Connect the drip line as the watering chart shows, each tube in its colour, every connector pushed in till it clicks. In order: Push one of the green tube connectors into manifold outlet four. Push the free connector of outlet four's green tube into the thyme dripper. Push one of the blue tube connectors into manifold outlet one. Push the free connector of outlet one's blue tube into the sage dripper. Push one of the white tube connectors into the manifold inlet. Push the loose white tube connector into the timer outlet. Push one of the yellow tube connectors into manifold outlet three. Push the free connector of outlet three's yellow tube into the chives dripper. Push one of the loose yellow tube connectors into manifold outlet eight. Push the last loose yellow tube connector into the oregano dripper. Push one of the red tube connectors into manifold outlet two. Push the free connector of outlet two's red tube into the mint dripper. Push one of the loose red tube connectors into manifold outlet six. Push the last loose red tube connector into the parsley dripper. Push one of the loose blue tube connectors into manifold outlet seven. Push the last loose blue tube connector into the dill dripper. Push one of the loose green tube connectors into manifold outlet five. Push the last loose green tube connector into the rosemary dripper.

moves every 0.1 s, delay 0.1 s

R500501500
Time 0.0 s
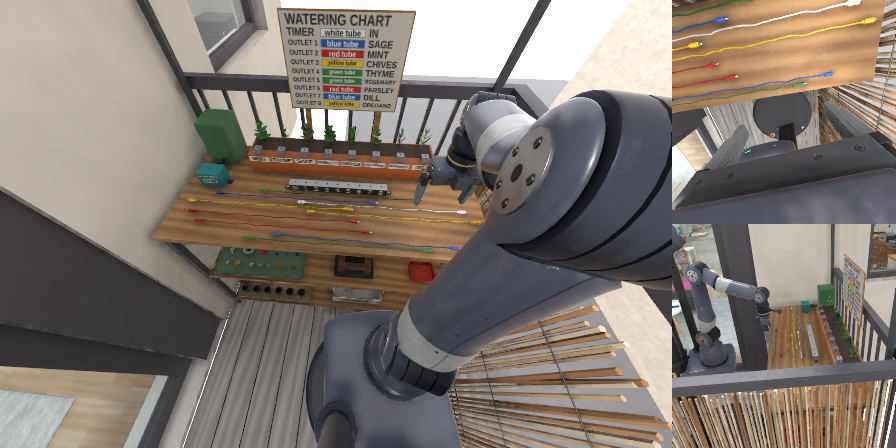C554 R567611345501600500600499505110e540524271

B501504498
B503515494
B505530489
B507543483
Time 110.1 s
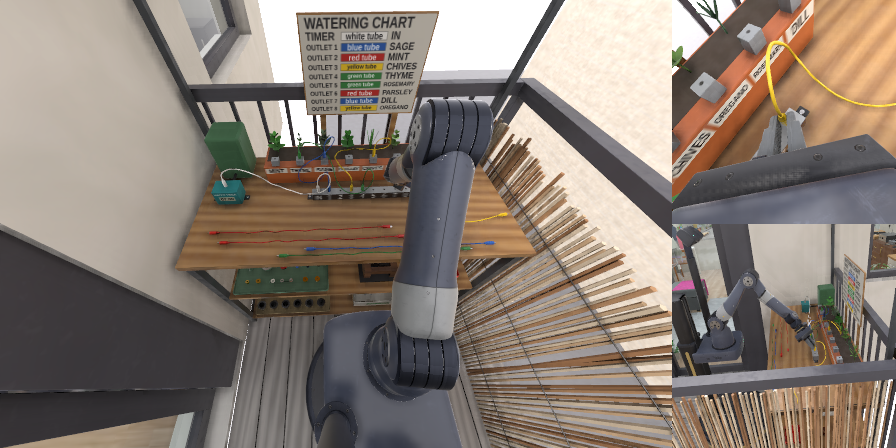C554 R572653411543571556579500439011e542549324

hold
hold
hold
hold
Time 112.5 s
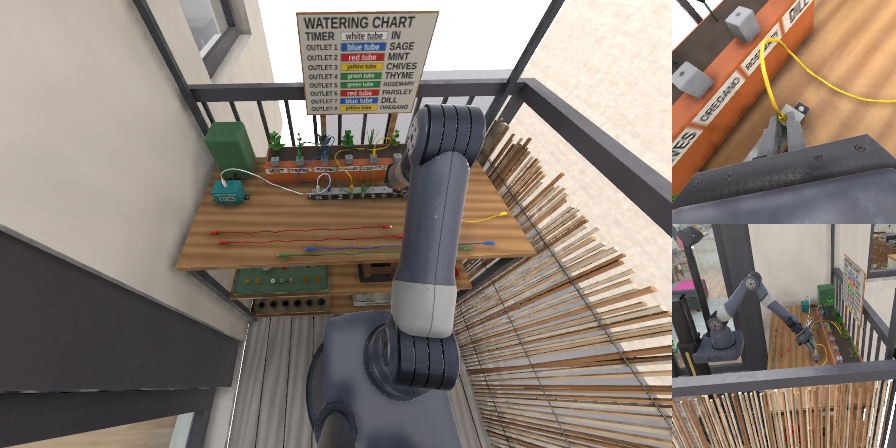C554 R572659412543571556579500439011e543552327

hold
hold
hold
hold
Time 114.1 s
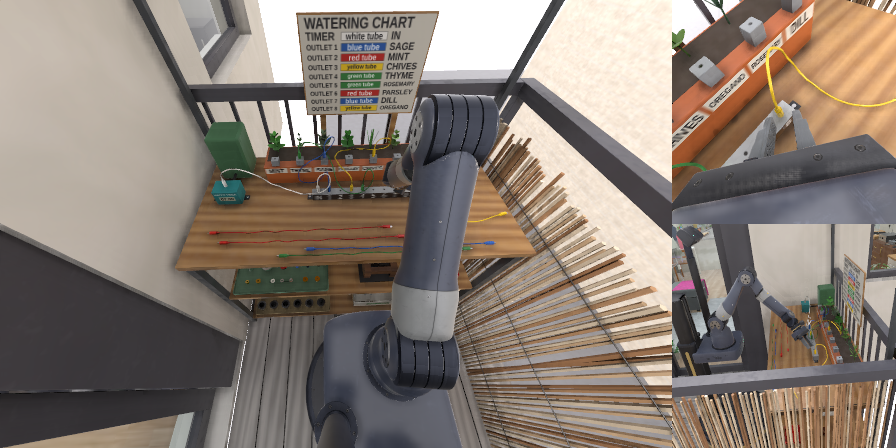C554 R574649402547570553586479453026e541545319

R542489481480479479500
R546491482478477477500
R548492482477477477500
R547492482476477478500
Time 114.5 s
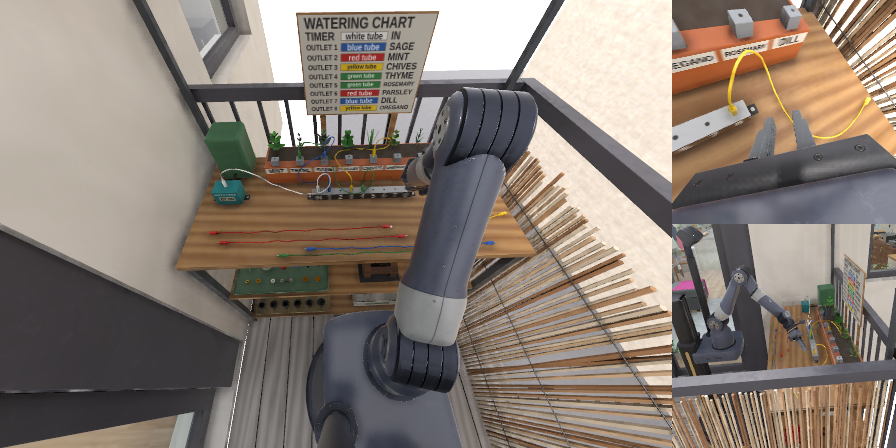C554 R594645394554570546581442495026e549542314

R548491482475476478500
R547493483474476479500
R546499486473477481500
R545506489473477482500
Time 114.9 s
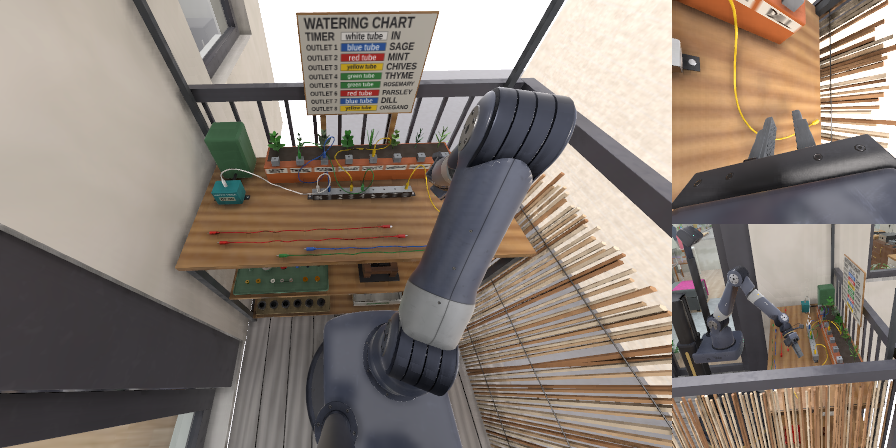C554 R614643388560571538554429546026e556541311

R544511492472477483500
R543514494472476483500
R543515495471476485500
R542515495471477486500
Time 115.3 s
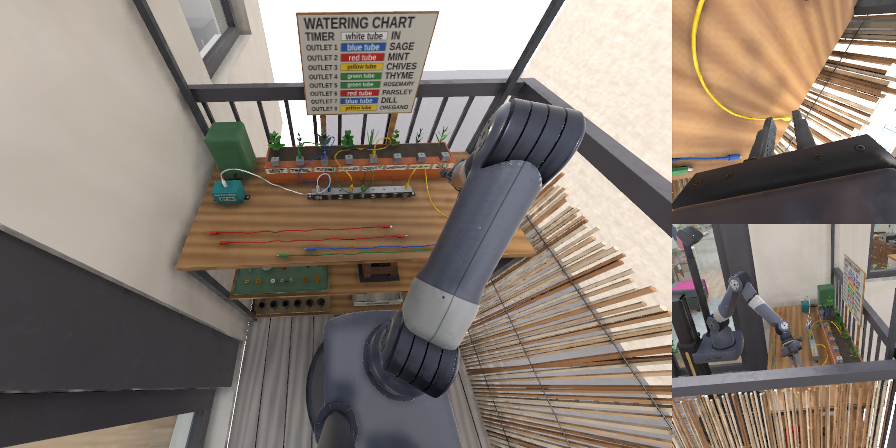C554 R633649385564571529516450585026e566548315

R543516495470476487500
R542517495471477488500
R537520494475480491500
R532523494479483493500
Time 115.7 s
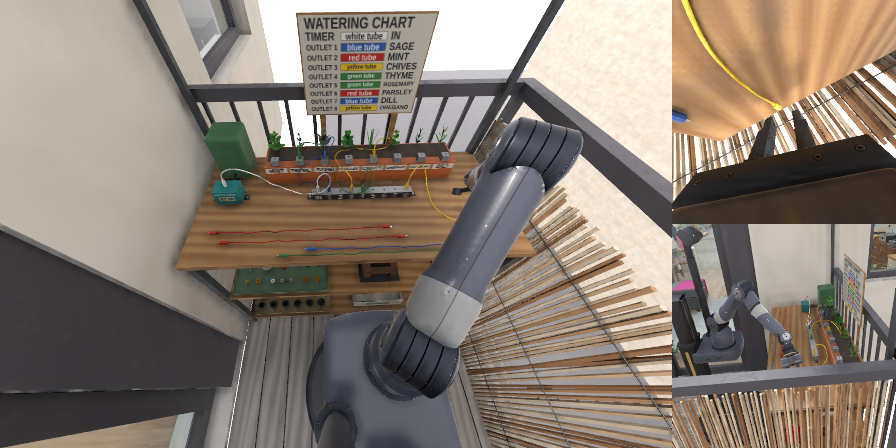C554 R648656383567571521485485598026e576557319

R523521495486489495500
R514517497492494497500
R506509498
hold
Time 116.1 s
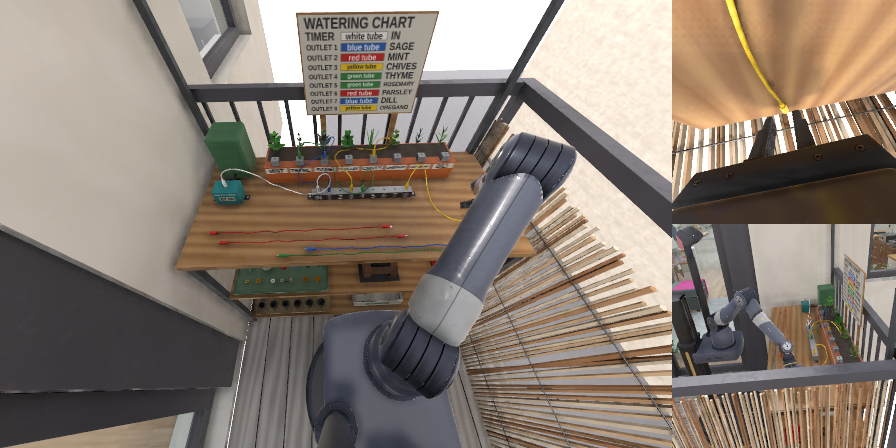C554 R656663382568571518474500597026e581563322

hold
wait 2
R506505501500499500492
R513510503
R517515504
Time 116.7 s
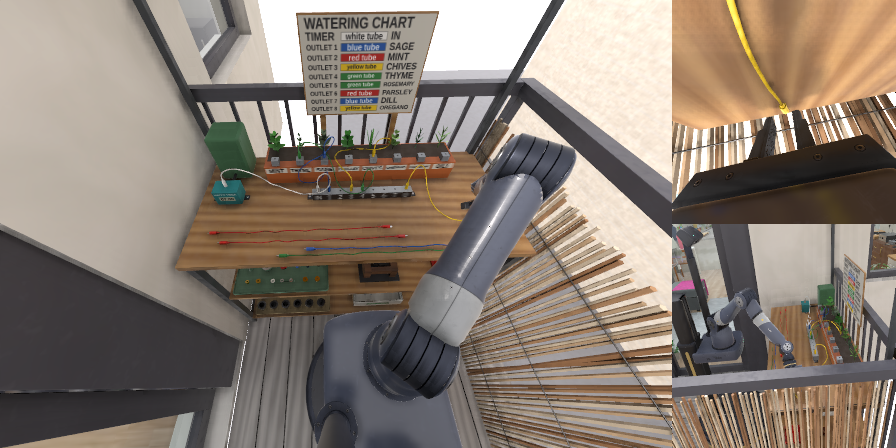C554 R657664382568571519473500596020e582566322

R517517505500499500500
R511515503
R504510501
R500505500
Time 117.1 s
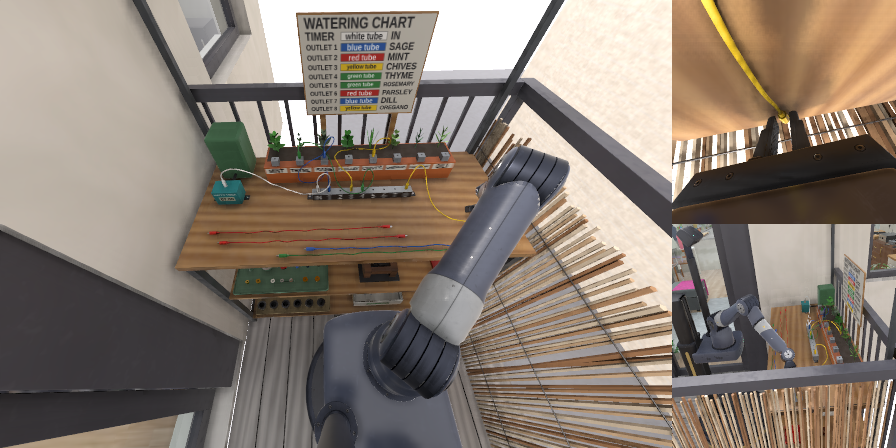C554 R663670384568571519472500596018e586572324

hold
hold
hold
R500503500500500500482
hold
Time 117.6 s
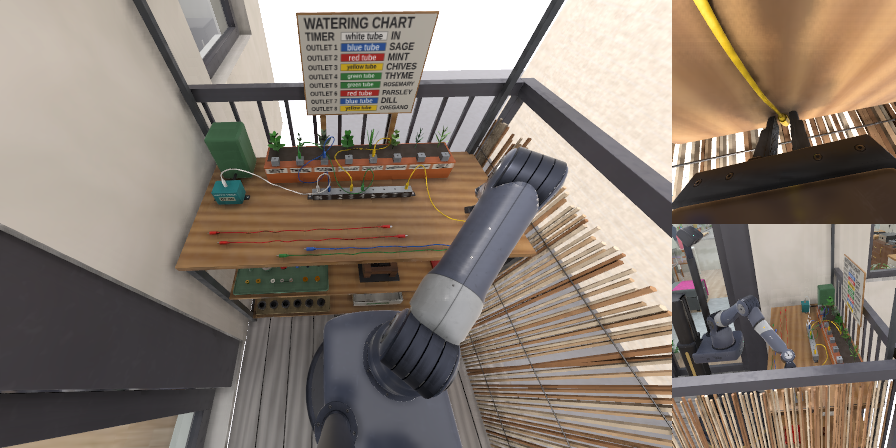C554 R663670384568571519472500596018e586572324

hold
hold
hold
hold
R500490500500500504500
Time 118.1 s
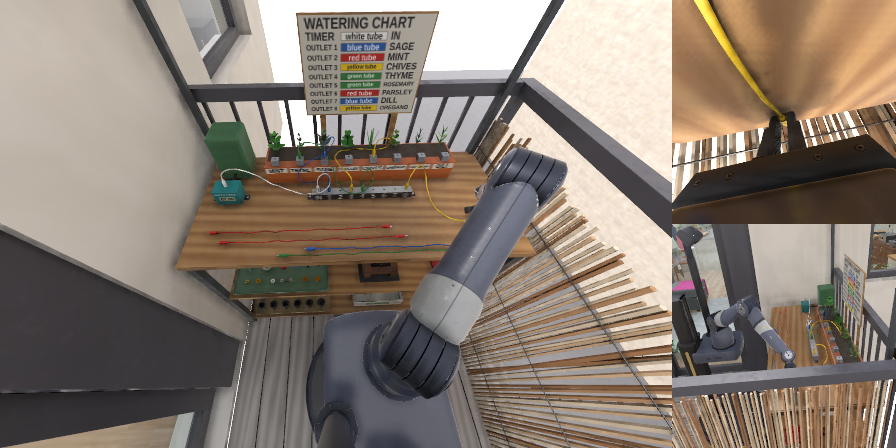C554 R663670384568570519473501596012e586572324

R500477501498500507500
R498466502497500511500
R494468503496500515500
R494479503497500511500
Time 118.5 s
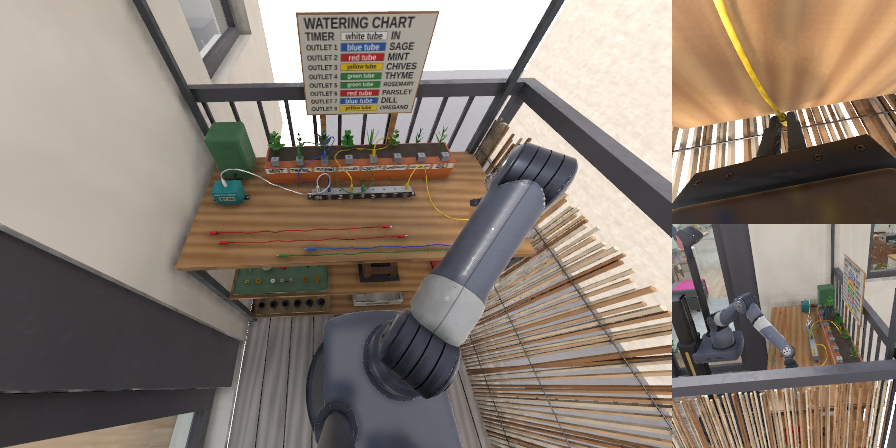C554 R662660384559579517473500596012e585565320

hold
R499500500
hold
hold
hold
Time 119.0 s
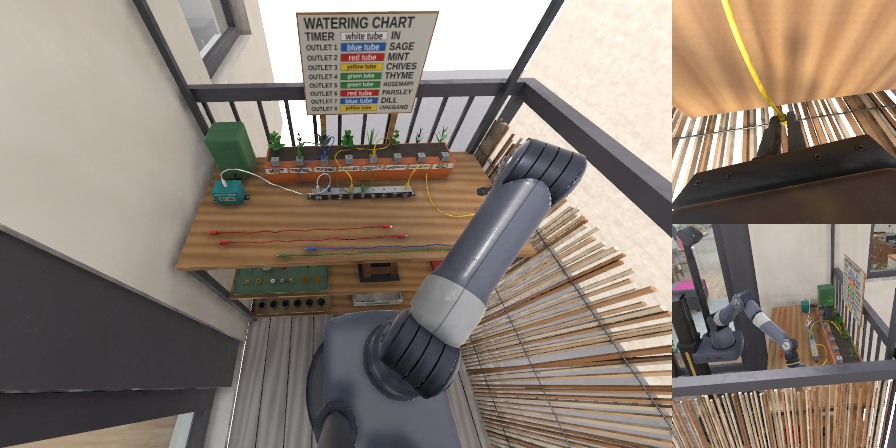C554 R661656385553583515473500596012e585565320

R493495501500503503500
R485487502499507506500
R473474504498513510500
R463464505498518513500
R455457506498521516500
